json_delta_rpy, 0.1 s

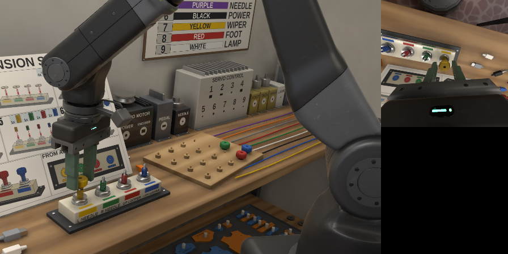R 339 390 84, 0 0 -100, -76 65 0, 37. Base. Camera -448 431 492, 90 -28 -34, -25 -96 11

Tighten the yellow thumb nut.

{"arm": {"position": {"x": -0.7, "y": -0.3, "z": -0.4}, "rotation": {"roll": -0.1, "pitch": 0.0, "yaw": 0.4}, "grip": 0.12}}
